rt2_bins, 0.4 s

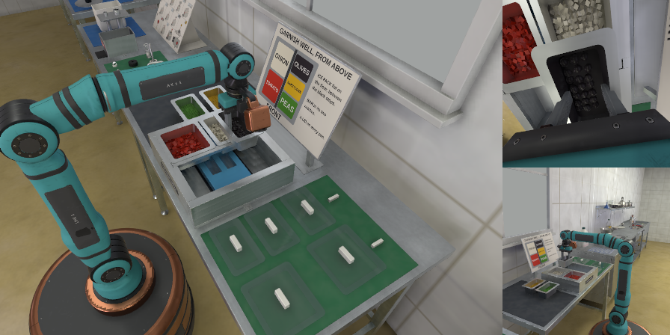R 580 154 188, -1 0 -100, 95 30 -1, 55. Base. Camera 430 -716 887, 15 68 -72, 98 -22 0

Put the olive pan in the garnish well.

0 159 97 116 128 128 128 120 128 128 128
